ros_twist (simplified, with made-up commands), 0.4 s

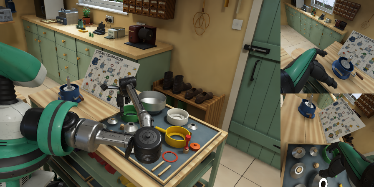R 429 -329 128, 1 1 -100, 95 33 1, 74, tips 15 2 124, 24 91 125, 7 91 125, -10 40 66, -22 39 59. L 577 242 170, 24 -78 -57, -95 -30 1, 96, tips 15 12 123, 23 -106 124, 6 -106 125, -10 -40 66, -21 -39 60. Base. Camera -562 -569 738, 88 13 -45, 17 -98 5

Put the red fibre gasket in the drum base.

right_twist: {linear: {x: -0.119, y: -0.196, z: -0.042}, angular: {x: -0.02, y: 0.01, z: 0.08}}
right_gripper: {position: 0.074}
right_thumb: {thumb_x: 0.000, thumb_y: 0.000, thumb_z: 0.000}
right_index: {index_x: 0.000, index_y: 0.000, index_z: 0.000}
right_middle: {middle_x: 0.000, middle_y: 0.000, middle_z: 0.000}
right_ring: {ring_x: 0.000, ring_y: 0.000, ring_z: 0.000}
right_little: {little_x: 0.000, little_y: 0.000, little_z: 0.000}
left_twist: {linear: {x: 0.000, y: 0.000, z: 0.000}, angular: {x: 0.00, y: 0.00, z: 0.00}}
left_gripper: {position: 0.096}
left_thumb: {thumb_x: 0.000, thumb_y: 0.000, thumb_z: 0.000}
left_index: {index_x: 0.000, index_y: 0.000, index_z: 0.000}
left_middle: {middle_x: 0.000, middle_y: 0.000, middle_z: 0.000}
left_ring: {ring_x: 0.000, ring_y: 0.000, ring_z: 0.000}
left_little: {little_x: 0.000, little_y: 0.000, little_z: 0.000}
cmd_vel: {linear: {x: 0.000, y: 0.000}, angular: {z: 0.000}}
